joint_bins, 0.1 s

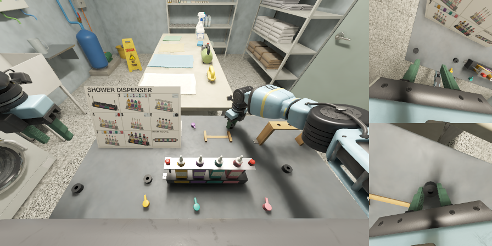R joints 106 23 -107 46 98 -70 -8, 649 -270 797, 0 0 -100, 51 -86 0, 33. L joints 127 76 -85 124 -77 102 -122, 381 357 1055, 1 -1 -100, 15 -99 1, 52. Torso joints 427. Base. Head 0 48. Camera 182 0 1334, 67 0 -74, 0 -100 0

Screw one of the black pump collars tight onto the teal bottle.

132 130 124 132 131 128 128 0 128 128 128 128 128 128 128 121 128 128 128 128 128 128
